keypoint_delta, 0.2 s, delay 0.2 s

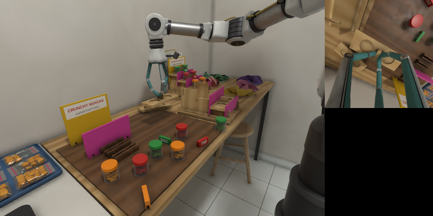R -24 228 761, 1 100 2, -65 2 -76, 6, tips 0 -15 199, 5 4 197, -5 4 197. Base. Camera 370, -2 36 93, 100 6 0

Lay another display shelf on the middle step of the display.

R583441531497500496506500505t500517494i497487497m503487496
